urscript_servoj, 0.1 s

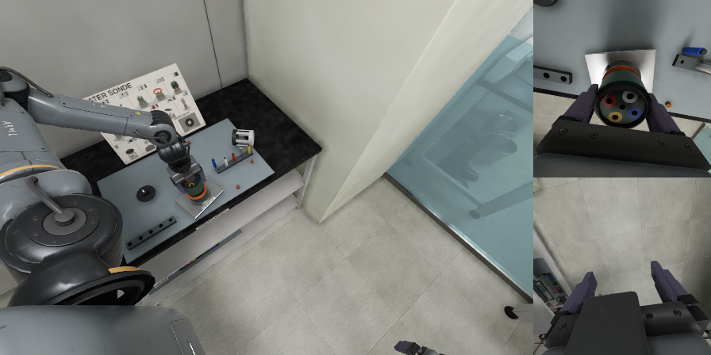R joints 4 1 7 96 1 -100 -8, 455 -301 837, 0 0 -100, 0 -100 0, 94. L joints 60 105 -101 116 -50 -9 9, 202 542 903, 0 0 -100, 100 4 0, 76. Torso joints 506. Base. Head 55 59. Camera 199 55 1623, 29 42 -86, 82 -58 0
servoj([0.0758, 0.0114, 0.1263, 1.6697, 0.0125, -1.7463, -0.1391]) # right
rq_move(0) # right
servoj([1.0520, 1.8311, -1.7674, 2.0262, -0.8762, -0.1655, 0.1589]) # left
rq_move(48) # left
set_torso([0.506])
set_base([0.000, 0.000, 0.0000])
set_head([0.9541, 1.0367])

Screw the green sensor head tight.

servoj([1.0502, 1.8293, -1.7734, 2.0277, -0.8667, -0.1734, 0.1701]) # left
rq_move(75) # left
set_base([0.000, 0.000, 0.0002])
